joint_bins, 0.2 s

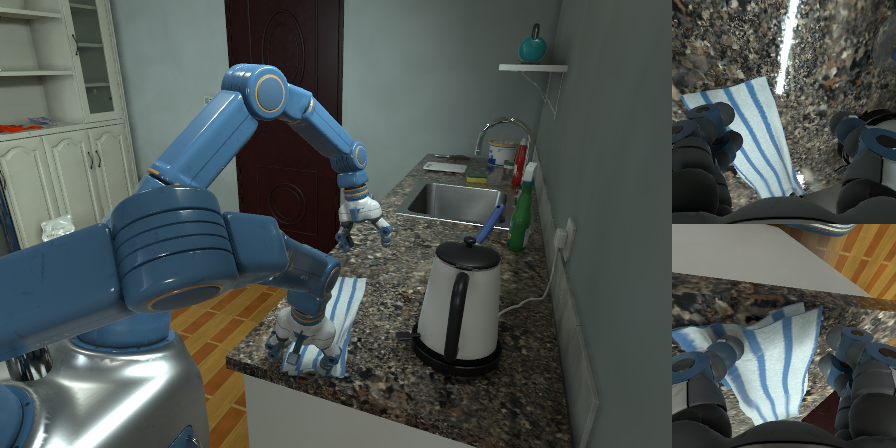R joints -29 75 34 88 -45 45 -102, 274 293 32, -20 23 -95, -97 -14 17, 68, tips 0 -47 116, 15 45 118, -15 44 118. L joints 50 25 -20 86 19 48 100, 280 648 124, 24 0 -97, 97 0 24, 80, tips 0 52 116, 15 -51 117, -15 -51 118. Torso joints 250. Camera 571 -297 551, -34 87 -36, 93 37 2

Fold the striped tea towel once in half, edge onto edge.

124 132 129 121 130 132 129 150 128 129 128 128 128 128 128 128 128 128 128 128 128 128 128 128 177 128 128 128 128 128 128 128 128 128 128
